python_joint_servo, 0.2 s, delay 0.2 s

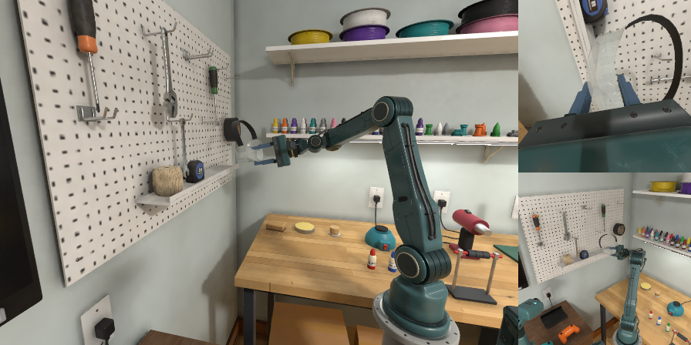R joints 58 16 101 -62 0 66, 465 -281 397, 97 12 -21, 21 3 98, 46. Camera 260 576 509, 21 -96 -20, -98 -22 1
arm.servo_j([1.017, 0.282, 1.757, -1.089, 0.006, 1.147])
arm.gripper.move(0.046)

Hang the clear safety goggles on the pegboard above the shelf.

arm.servo_j([0.963, 0.328, 1.662, -1.090, -0.067, 1.265])
arm.gripper.move(0.036)
